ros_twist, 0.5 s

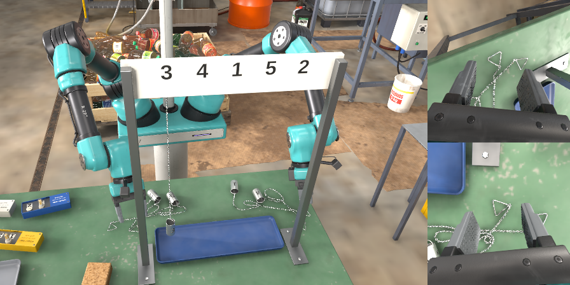R 712 -206 48, 50 9 -86, 18 -98 0, 60. L 746 336 61, 42 9 -90, 81 -48 33, 60. Camera 1525 -183 910, -78 21 -60, 23 97 4

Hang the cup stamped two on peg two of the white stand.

right_twist: {linear: {x: 0.000, y: 0.000, z: 0.000}, angular: {x: 0.00, y: 0.00, z: 0.00}}
right_gripper: {position: 0.060}
left_twist: {linear: {x: 0.001, y: 0.000, z: -0.010}, angular: {x: 0.00, y: 0.02, z: 0.01}}
left_gripper: {position: 0.060}
